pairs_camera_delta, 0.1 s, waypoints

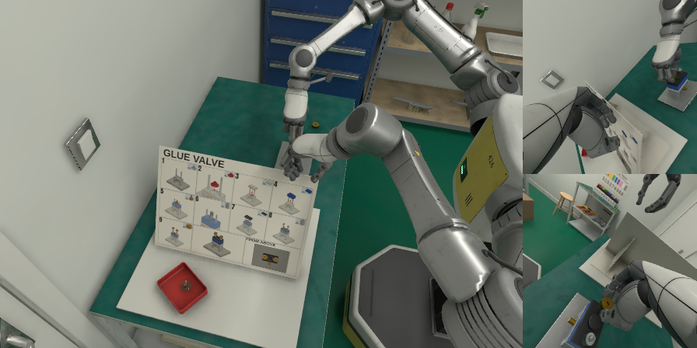R 109 -119 1153, -1 64 76, -22 74 -63, 16, tips 16 32 134, 26 65 136, 6 64 135, -12 46 60. L 103 -2 848, -2 65 76, 86 41 -32, 24, tips 15 -30 134, 25 -71 135, 6 -71 135, -11 -72 131. Base. Camera 963, 2 -64 -77

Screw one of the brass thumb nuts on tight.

R: position x=+1 y=+0 z=-1 rotation rx=-0.3 ry=-0.2 rz=+0.0 grip=-14 thumb thumb_x=+1 thumb_y=+12 thumb_z=-3 index index_x=-2 index_y=-7 index_z=-2 middle middle_x=+0 middle_y=-3 middle_z=-1 ring ring_x=+0 ring_y=+0 ring_z=+1 | L: position x=+0 y=+0 z=+0 rotation rx=+0.1 ry=+0.2 rz=+0.1 grip=-1 thumb thumb_x=+0 thumb_y=+0 thumb_z=+0 index index_x=+0 index_y=+0 index_z=+0 middle middle_x=+0 middle_y=+1 middle_z=+0 ring ring_x=+0 ring_y=+2 ring_z=+0
